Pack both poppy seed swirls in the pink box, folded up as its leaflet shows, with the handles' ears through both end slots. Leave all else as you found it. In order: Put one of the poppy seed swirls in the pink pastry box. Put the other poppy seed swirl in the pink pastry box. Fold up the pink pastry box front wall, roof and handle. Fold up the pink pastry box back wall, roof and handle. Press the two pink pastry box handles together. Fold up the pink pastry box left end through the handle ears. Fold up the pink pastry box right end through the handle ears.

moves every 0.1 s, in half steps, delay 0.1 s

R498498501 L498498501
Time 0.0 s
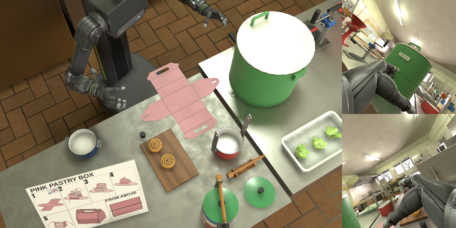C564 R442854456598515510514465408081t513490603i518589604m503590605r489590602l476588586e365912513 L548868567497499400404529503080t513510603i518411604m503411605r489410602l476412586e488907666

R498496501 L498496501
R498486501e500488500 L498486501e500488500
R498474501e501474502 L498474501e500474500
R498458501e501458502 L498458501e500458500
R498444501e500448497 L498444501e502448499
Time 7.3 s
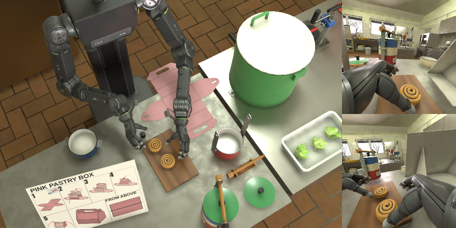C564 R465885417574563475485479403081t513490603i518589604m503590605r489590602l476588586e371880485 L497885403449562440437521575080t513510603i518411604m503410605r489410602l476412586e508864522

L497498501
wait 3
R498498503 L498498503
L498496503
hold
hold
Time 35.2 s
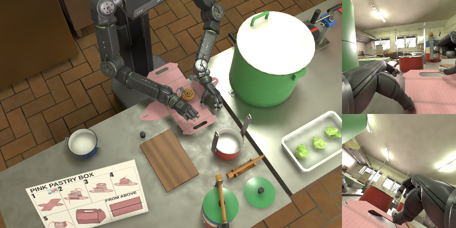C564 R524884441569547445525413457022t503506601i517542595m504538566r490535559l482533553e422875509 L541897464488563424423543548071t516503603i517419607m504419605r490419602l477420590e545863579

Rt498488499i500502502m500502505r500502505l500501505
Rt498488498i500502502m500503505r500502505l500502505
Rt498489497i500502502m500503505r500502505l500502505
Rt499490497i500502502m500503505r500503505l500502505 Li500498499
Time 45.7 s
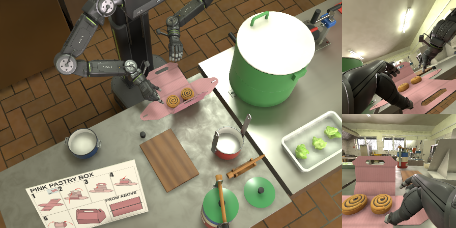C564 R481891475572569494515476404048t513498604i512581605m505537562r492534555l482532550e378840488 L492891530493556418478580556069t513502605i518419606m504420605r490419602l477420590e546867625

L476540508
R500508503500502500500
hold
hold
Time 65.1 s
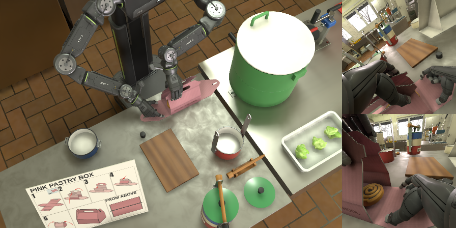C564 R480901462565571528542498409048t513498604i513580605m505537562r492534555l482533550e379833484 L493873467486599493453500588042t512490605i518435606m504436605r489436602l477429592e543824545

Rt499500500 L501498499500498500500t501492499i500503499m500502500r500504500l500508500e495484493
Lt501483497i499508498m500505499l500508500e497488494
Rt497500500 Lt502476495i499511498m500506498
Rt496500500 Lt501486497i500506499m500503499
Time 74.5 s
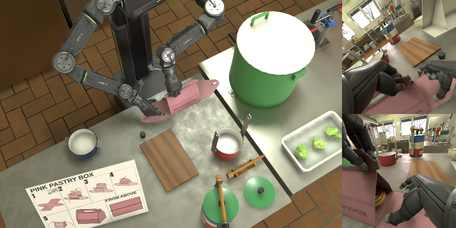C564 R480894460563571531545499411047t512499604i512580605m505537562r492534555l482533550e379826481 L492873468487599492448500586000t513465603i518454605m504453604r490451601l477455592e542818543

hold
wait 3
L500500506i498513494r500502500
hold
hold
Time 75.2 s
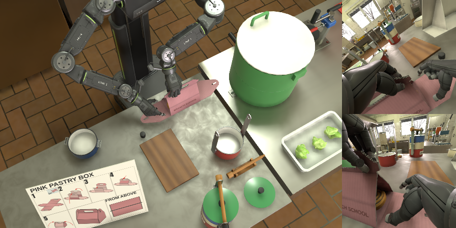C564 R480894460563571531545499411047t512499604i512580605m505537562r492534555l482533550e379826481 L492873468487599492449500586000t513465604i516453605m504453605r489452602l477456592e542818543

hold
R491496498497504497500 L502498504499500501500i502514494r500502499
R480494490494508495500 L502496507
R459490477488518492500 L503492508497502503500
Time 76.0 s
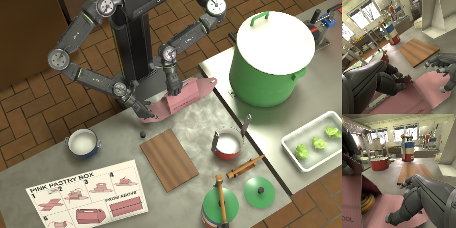C564 R471892454571569515532488406047t512499604i512580605m505537562r492534555l482533550e369828489 L493872469484598490450500587000t514465604i519454605m504454605r489454601l477456592e545818545

R421482453477534484500e460502542 L506488514495504509500
R423482454478534483500e462524554 L506488514496504507500
R424484456478534483500e461542567 L506488514496504507500
R434488462482528487500e468548568 L505490512496504504500
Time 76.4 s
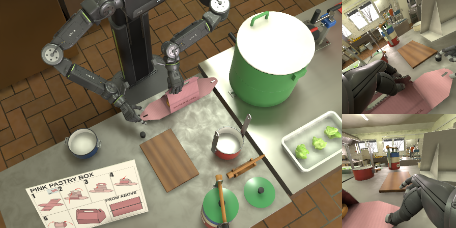C564 R459889446577563494513475404047t512499604i512580605m505537562r492534555l482533550e363830497 L493870471479597488453500588000t513465604i518454605m503454605r489454601l477456592e549818548

R446490470485524492500e477544558 L505492510496504504500
R465494482e488530537
Re494518522
hold
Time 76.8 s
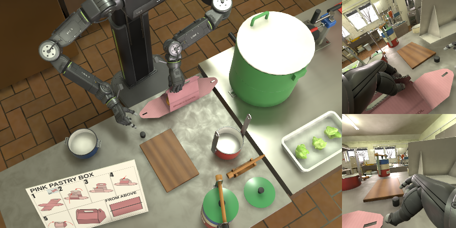C564 R451888440579559481501468405047t512499604i512580605m505537562r492534555l482533550e360835504 L494869472477596487454501589000t513465604i518454605m503454605r489454601l477456592e551818549

R497498500499502499500
hold
R499498504 Lt501480491i499514494
hold
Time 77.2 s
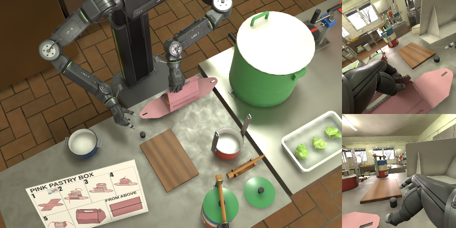C564 R450888440579558479500467406047t512499604i512580605m505537562r492534555l482533550e360836505 L494869472476596487454501589000t513465604i518454605m503454605r489454601l477456592e551818549

hold
hold
Lt501479490i495511495
hold
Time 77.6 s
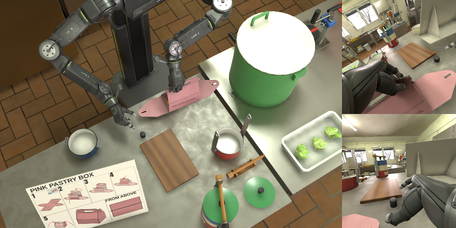C564 R450888440579558479500467406047t512499604i512580605m505537562r492534555l482533550e360836505 L494869472476596487454501589000t514466604i521455604m504454605r489454601l477456592e551818549

R500506503
R497516506500502500500 Li499513493r501501500
R498534509500504500500e509548529
R498548514500508500500e514570545
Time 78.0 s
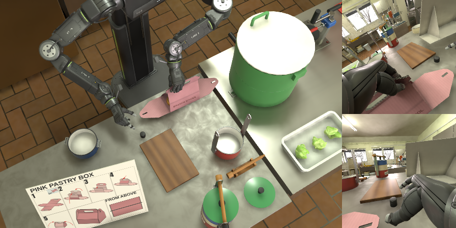C564 R450889440579558479499467406047t512499604i512580605m505537562r492534555l482533550e360839507 L494869472476596487454501589000t513465604i517454604m503454605r490454601l477456592e551818549

R511548521e519574547
R527536527e525566538
R540518528e525550523 L497500503501500499500
R548500527e522536512 L494504500503500497500
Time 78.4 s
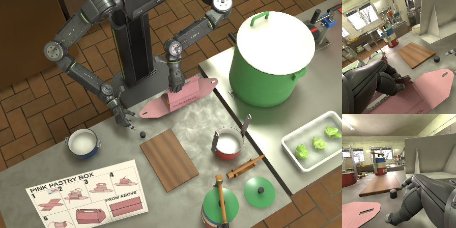C564 R452897443578558476496467406047t512499604i512580605m505537562r492534555l482533550e363849513 L494869472476596487454501589000t513465604i517454604m503454605r490454601l477456592e550818549

R545482525501496499500e514520502 L490512496505500491500
R539468519501492499500e507506495 L484518494508500485500
R529466515503490497500e501496493 L483520492508500485500
R520470510501490499500e500494494 L484516494506500487500
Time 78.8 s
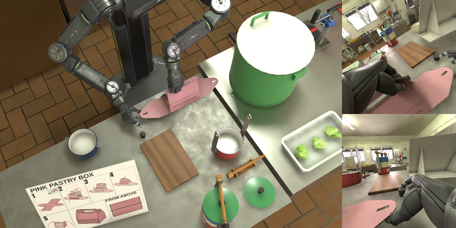C564 R459894446579558478498468405047t512499604i512580605m505537562r492534555l482533550e365851513 L492872471481598490454500589000t513465604i517454604m503454605r490454601l477456592e546818546

R512480508t500499500e500496494 L489510498
hold
hold
hold
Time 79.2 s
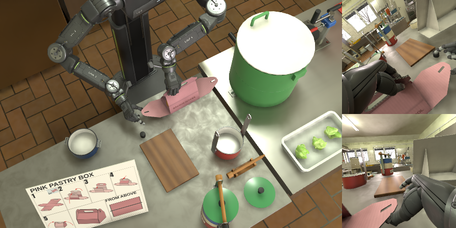C564 R461891447580558482501468405048t512498604i512580605m505537562r492534555l482533550e365851513 L491874470486599493454500589000t513465604i517454604m503454605r490454601l477456592e544818544

hold
R507492504501494499500
R516488503503488500500 L500500503501500501500
R530480503504476501500 L500502503504500501500
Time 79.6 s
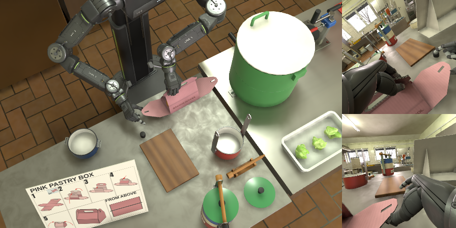C564 R462891447580557484504469405048t512498604i512580605m505537562r492534555l482533550e365850512 L491874470486599493454500589000t513465604i517454604m503454605r490454601l477456592e544818544

R543474503506466503500t501500500 L501506501506500503500
R551470506507458504500 L501508501
R553468510507454504500 L501508501504500504500
R553470513504452504500 L501510501504500504500
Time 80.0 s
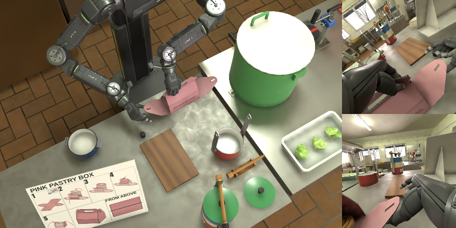C564 R470887449581559503523472407048t512498604i512580605m505537562r492534555l482533550e367844502 L491874470485599495454497589000t513465604i517454604m503454604r490454601l477456592e543818544

R552472517503450503500 L501512501507500504500
R553476521503450503500 L501514501507500504500
R555478523501450501500 L500514503507500504500
R556480524501450501500 L500514503
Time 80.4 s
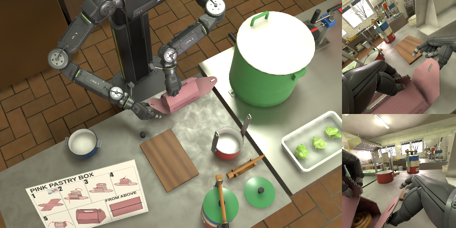C564 R478883452576559525548474416048t512498604i512580605m505537562r492534555l482533550e372839492 L491875470483598499455493589000t513465604i517454604m503454604r490454601l477456592e543819544

R555482525501452501500t501501500e549500461 L501514501504500504500
R548486522500460500500t501501499e544506469 L501514501504500504500
R536490517500472500500e536508478 Lt501481491
R523494510499482501500t501500499e523506486 L500512503
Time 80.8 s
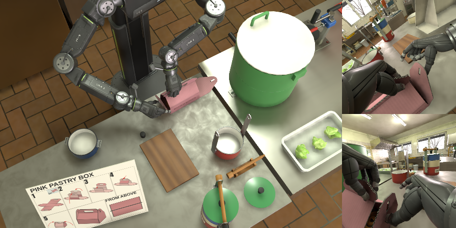C564 R486881456568559542566474429048t513498603i512580605m505537562r492534555l482533550e379839487 L491876470481598501455490589000t513465604i517454604m503454604r490454601l477456592e543819544

Re514504494
Rt501500500
R500498503500500500500
Rt501501501
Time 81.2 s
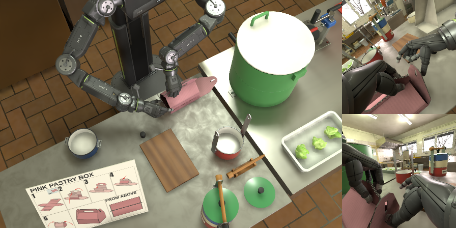C564 R487881457566560545569474432048t513498602i512580605m505537562r492534555l482533550e380839486 L491876470480598501455490589000t513465604i517454604m503455604r490454601l477456592e543819544

hold
Rt500500501 L500506503
R503498503 L500506503499500499500
Rt499500500 L500506503497500497500
R506498505t498500500 L499508504493500493500
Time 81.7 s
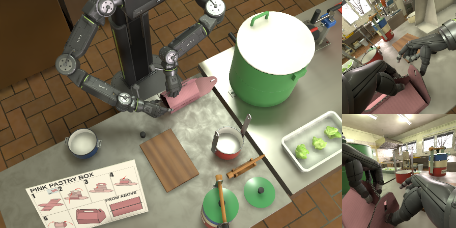C564 R487880457567560545569474432048t513498604i512580605m505537562r492534555l482533550e380839486 L491876470481598501455490589000t513465604i517454604m503455604r490454601l477456592e543819544

R507498507500498500500 L499508504488500492500
L497508506488500492500
R506498505t499501500 L499508504490500493500
Rt499501500 L499508504
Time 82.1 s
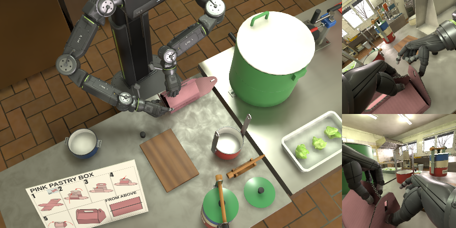C564 R488880457566560545569474432048t511498604i512580605m505537562r492534555l482533550e381839486 L491876470484599495455497589000t513465604i517454604m503454604r490454601l477456592e543820544

hold
R501498501
hold
Rt499501500
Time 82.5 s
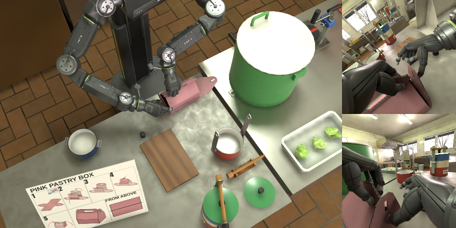C564 R489880457566560545569474432047t509499603i512580605m505537562r492534555l482533550e381839486 L491876470486599493454499589000t513465604i517454604m503454604r490454601l477456592e543820544

hold
Rt500502501
L500506503499500499500
Rt502502500 L500508503494500497500t500482492i500514494m500505498r500502499
Rt502502500 L499508504490500493500
L499508504484500491500
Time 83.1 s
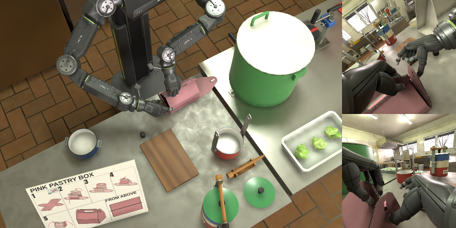C564 R489880457566560545569474432045t510500604i512580605m505537562r492534555l482533550e381839486 L491876470487599491454502589000t513465603i516453604m503454604r490454601l477456592e543820544

Rt500501500 L499508504485500489500
Rt500502500 L499508504488500492500
R501498501
hold
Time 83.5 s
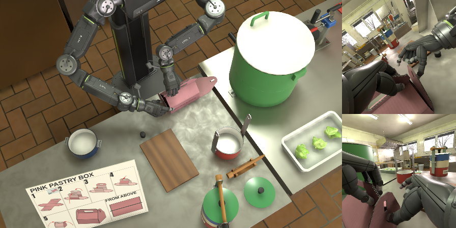C564 R489880457566560545569474432044t510501604i512580605m505537562r492534555l482533550e381839486 L491877470492598484455510589000t512464603i516453604m503454605r490454601l477456592e543821544

hold
hold
L500508503496500499500
L499508504494500497500
L500508506490500493500
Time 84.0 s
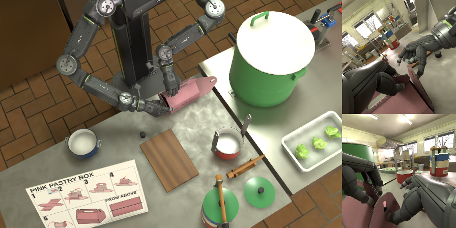C564 R489880457566560545569474432044t510502604i512580605m505537562r492534555l482533550e381839486 L491877470492598483455512588000t512464603i516453604m503454605r490454601l477456592e543821545

L499510507487500491500e494506497
L499510504487500491500e494504497
L499508504490500493500
L500508503493500496500t500484493i500515493
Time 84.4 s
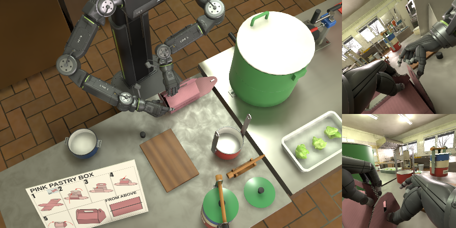C564 R489880457566560545569474432044t510502604i512580605m505537562r492534555l482533550e381839486 L490877471496597476456520587000t512464603i516453605m503454605r490454601l477456592e543821544

R503500503t500501500
hold
Li502517492
L502506504
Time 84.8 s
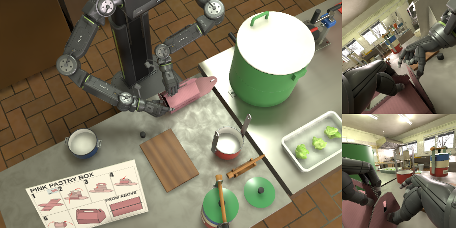C564 R489880457566560545569474432044t510502604i512580605m505537562r492534555l482533550e381839486 L490877471497597474456522587000t512464603i514453604m503454605r490454601l477456592e543821544

Rt501501500 Lt500484493i501516493
Li498513494
Li497512495m501505497
hold
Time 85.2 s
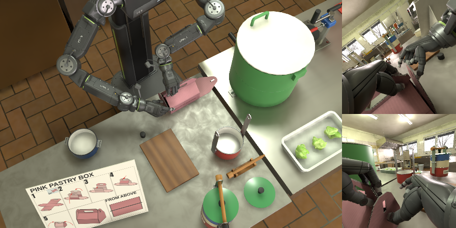C564 R489880457566560545569474432044t510502604i512580605m505537562r492534555l482533550e381839486 L491877471497597474456522587000t513464603i518453605m503454605r490454601l477456592e543821544

Li499515493
R503498503
R504498504
R506498505 Li498513494m500506497
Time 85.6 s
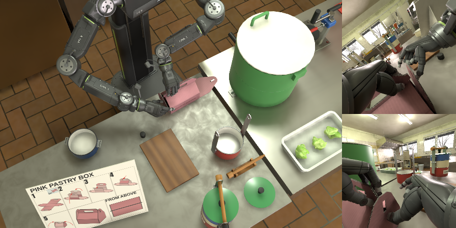C564 R489880457566560545569474432043t510502604i512580605m505537562r492534555l482533550e381839486 L491877471497597474456522587000t513464603i520453605m504454604r490454601l477456592e543821544

R506498505
R506498505
R506498505 L500506500
R506498505
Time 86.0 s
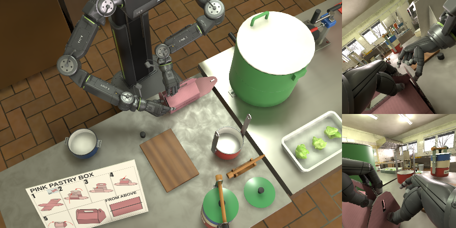C564 R490880458566560545569474432043t510503604i512580605m505537562r492534555l482533550e382839485 L491877471497597474456522587000t513464603i520453605m503454604r490454601l477456592e543821544

R506498505
Rt500501501
R503498503
R503498503 L500506503
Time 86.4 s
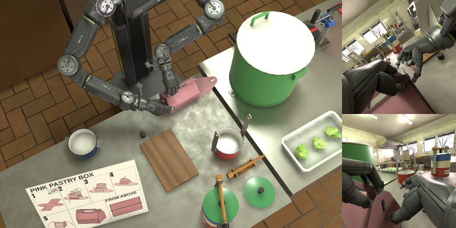C564 R491880458566560545569474432043t510503604i512580605m505537562r492534555l482533550e382839485 L491877471497597474456522587000t513464603i520453605m503454604r490454601l477456592e543821544

hold
R504498504t500501500 L499506504
Rt500500499 L500506503
R506498505 Lt500484493i497514493r500503499
R507498507t502500499
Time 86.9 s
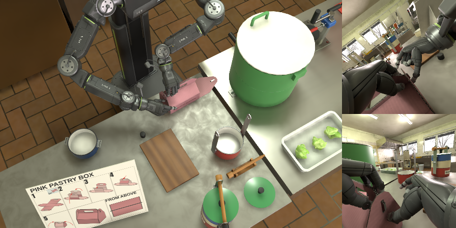C564 R491880459566560545569474432044t509502604i512580605m505537562r492534555l482533550e382839485 L491877471497596474456522587000t513464603i519453605m503454604r490454601l477456592e543822544

R509498508
Li500516492
Rt502501501
Li501517492
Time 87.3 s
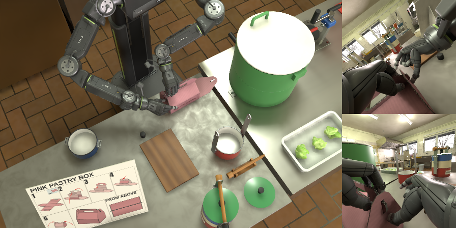C564 R492880459566560545569474433044t508502603i512580605m505537562r492534555l482533550e383839484 L490877471497597474456522587000t512464603i514453604m503454604r490454601l477456592e543822544

Li503518491r501504498
R503500506 Li501517492
Li499515493m500505498
Rt505500499i500498497 Lt500488495i499512495m500504498r500502499
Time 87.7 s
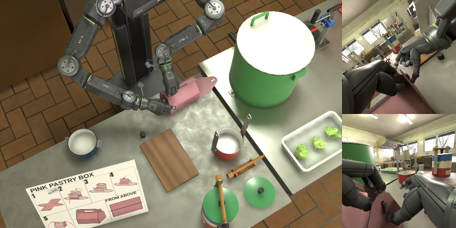C564 R492879459566560545569475433045t508501604i512580605m505537562r492534555l482533550e383839484 L491877471497597474456522587000t513464603i519453604m503454604r490455601l477456592e543822545

R502500504t505503494i500492490 Lt499496498i498505498m500501499r500501500
R499498501t505509487i500489487 Lt499500500i497499500m500499500r500499500l500499500
R493492499t505510489i501490491 Lt500501500i499499500m500499500r500499500l500498500
R488490495t502502499i501491496 Lt500502500i499498500m500498500r500498500l500497500
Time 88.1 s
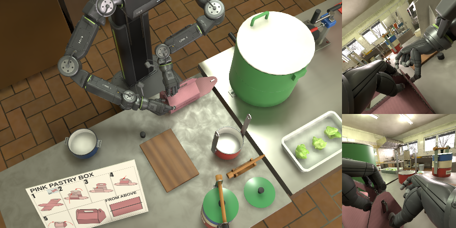C564 R492879459566560546569474433033t512507595i513569594m505537562r492534555l482533550e383839484 L491877471497597474456522587001t513466603i518451605m503453604r490454601l477455592e543822545

R484488491t500503500i500496498l500500499 Lt500502500i500498500m500498500r500497500l500497500
R481486491t500501498i500498500l500499500 L500498503t500507500i500494500m500494500r500494500l499493500
R478482491500504500500t501507496i500498500 L500490503t499514501i500488501m500489501r500492500l499486500
R474476493497508500500t500502500i501494499 L502480504t500518501i500484501m500485501r500488501l500485501
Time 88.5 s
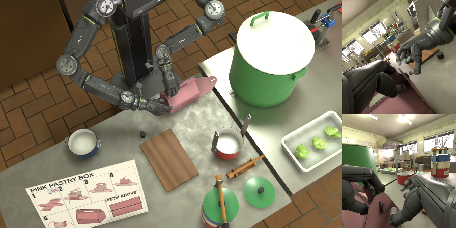C564 R490878457566560545569475432027t513511592i513564592m505537562r492534555l482533550e380837485 L490878471497597474456522587010t513471604i518447605m503448604r490449601l477449592e543822544

R468464493494520503500t500509499i502487496m500500498r500500498l501501498 L504458504t500520501i500482500m500482501r500485501l500481500
R463452493492528506500t500503499i500501500m500500501r500500501l500501500 L507438507t500519500i500482500m501485501r500482501l499482499e513464501
R469450499492530506500t501505497i500499500m500499500r499500500l500501500 L513434512499498501500t500517500i500485500m501484500r500486501l501485497e516448501
R478454504493528507500t501499499i499506502m500500501r500500501l500500501 L519440515497498503500i500492500r499486500e524440506
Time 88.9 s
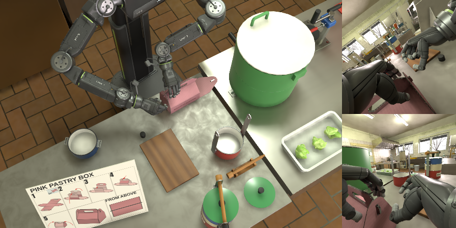C564 R485872455569562536562474426017t513518591i514557590m505537562r492534555l482533549e374827485 L491871471497597474456522587055t513494605i518424606m503428606r490430603l476425592e545817545

R483458507493526507500 L526450518496496504500l501496498e529448513
R496464513494522513500 L544462529492492509500e545470530
R508472524495518520500 L564474542489488515500
R523478534496512529500i500501500 L583484554484484521500
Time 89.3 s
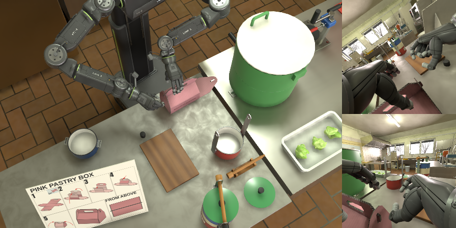C564 R483866456571566524553473419019t514517590i514561591m505537562r492534555l482533550e374813481 L496864474495596471452523585070t513502605i518419606m504419605r489419602l477419589e551811549

R535480545498510536500 L601490564480482525500
R545482554496508540500e562452461 L613498569477480528500
R554486562496506540500e579462458 L615508569473484530500
R567494572495504538500e602470452 L612522561471488533500
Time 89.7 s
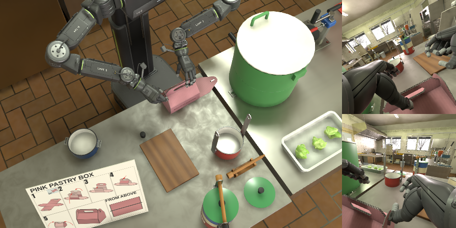C564 R489863462560578519551481416020t514517590i514562591m505537562r492534555l482533550e383805476 L512862483485590460441525577070t513502605i518419606m504419605r489419602l477419589e566816566

R583506578495502536500e638474449 L604540546464496534500
R596516584495502533500e662480452 L598556535459504536500
R604522585493502532500e681484464 L593568528455508535500
R599522581493502526500e679488481 L585568525458510532500
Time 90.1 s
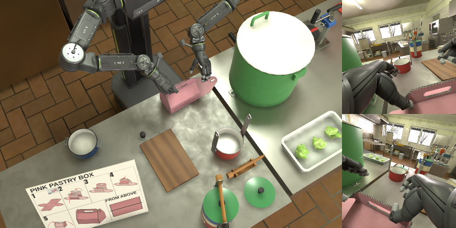C564 R502864474544589516553489416020t514517590i514562591m505537562r492534555l482533550e406801468 L528868488470576443435527571070t513502605i518419606m504419605r489419602l477419589e574826589

R581518568494502522500 L568558523467510524500
R555512550495502514500 L545544519477508517500
R530506530 L523526513
hold
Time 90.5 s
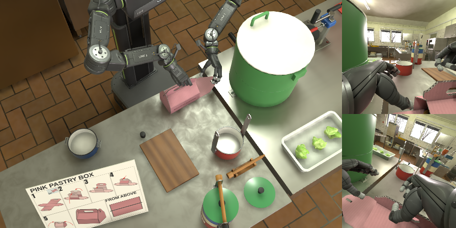C564 R514868484533594513553493415020t514517590i514562591m505537562r492534555l482533550e425800467 L538876491457560433434530569070t513502605i518419606m504419605r489419602l477419589e573836601

hold
hold
L500500500
R499498501
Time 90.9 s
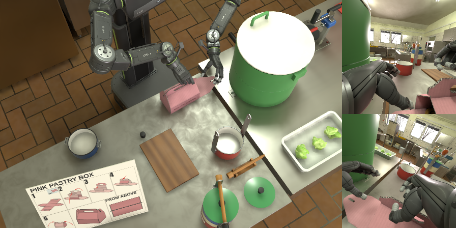C564 R515868485532594512553493415020t514517590i514562591m505537562r492534555l482533550e426800467 L539877492456559432434531569070t513502605i518419606m504419605r489419602l477419589e573837602

hold
hold
R496498499 L496498499
hold
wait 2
